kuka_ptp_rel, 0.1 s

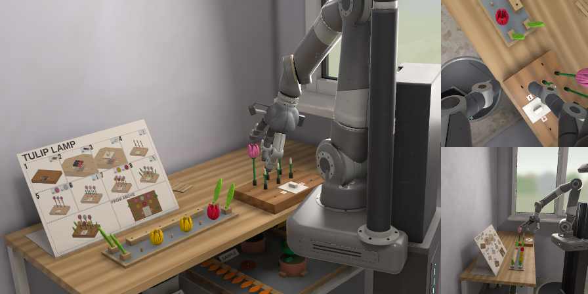R joints 35 -14 -9 142 7 52 -15, 342 -167 973, 31 10 -95, 54 -84 9, 44, tips 0 -35 176, 30 125 157, 0 33 178, -30 124 158. Torso joints 676. Base. Camera -342 1381 1608, 45 -83 -33, -89 -46 -6

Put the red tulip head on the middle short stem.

PTP_REL {A1 -1.56, A2 0.64, A3 -0.06, A4 0.06, A5 0.92, A6 0.27, A7 -3.45}
GRIP(43.9)
